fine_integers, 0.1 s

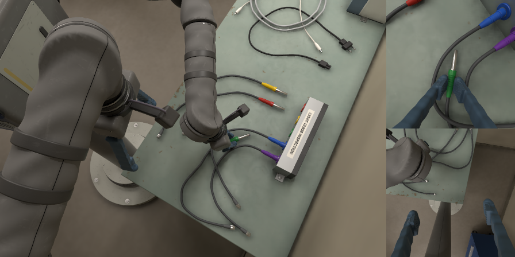R 392 -139 327, 0 0 -100, 0 -100 0, 124. L 575 -19 18, 30 17 -94, 50 -87 0, 11. Camera 570 -287 829, -13 33 -93, 98 21 -7
39177,-13933,32725,-31398,28,12,12400,57548,-1907,1789,-29062,-7729,-5130,1056

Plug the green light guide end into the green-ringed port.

39175,-13932,32728,-31398,28,11,12400,57541,-1893,1989,-29245,-7234,-5163,0
